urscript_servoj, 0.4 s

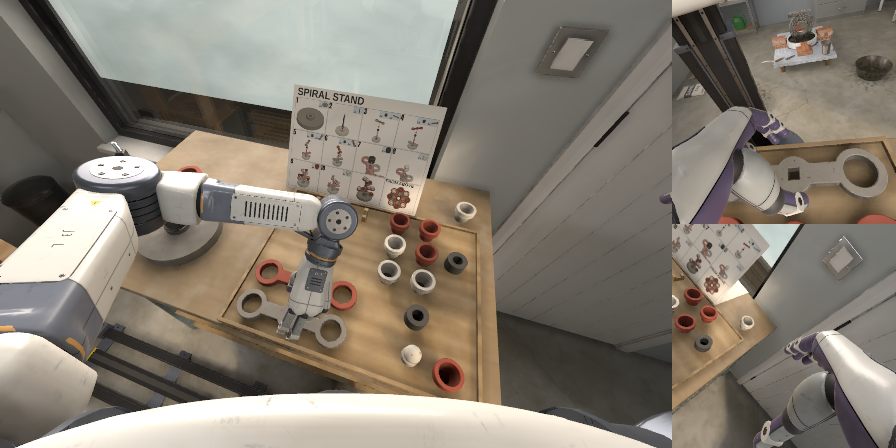R joints -49 68 96 130 96 -99 19, 304 -450 349, 0 0 -100, 100 0 0, 96, tips 15 -12 123, 21 106 124, 4 106 125, -13 107 122, -28 104 102. L joints 78 18 -103 104 112 -101 -83, 313 99 73, 1 43 -90, 100 -1 1, 71, tips 15 -4 124, 24 -90 126, 6 -89 125, -10 -40 66, -21 -39 59. Torso joints 689. Base. Head 0 52. Camera 125 0 593, 62 0 -79, 0 -100 0
servoj([-0.8467, 1.1874, 1.6810, 2.2762, 1.6677, -1.7288, 0.3280]) # right
rq_move(0) # right
set_thumb([0.015, -0.012, 0.123]) # right
set_index([0.021, 0.106, 0.124]) # right
set_middle([0.004, 0.106, 0.125]) # right
set_ring([-0.013, 0.107, 0.122]) # right
set_little([-0.028, 0.104, 0.102]) # right
servoj([1.3683, 0.3142, -1.7910, 1.8209, 1.9516, -1.7592, -1.4546]) # left
rq_move(68) # left
set_thumb([0.015, -0.004, 0.124]) # left
set_index([0.024, -0.090, 0.126]) # left
set_middle([0.006, -0.089, 0.125]) # left
set_ring([-0.010, -0.040, 0.066]) # left
set_little([-0.021, -0.039, 0.059]) # left
set_torso([0.689])
set_base([0.000, 0.000, 0.0000])
set_head([0.0005, 0.9076])

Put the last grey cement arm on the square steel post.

servoj([1.3286, 0.3040, -1.8154, 1.7876, 1.9064, -1.7393, -1.4779]) # left
rq_move(66) # left
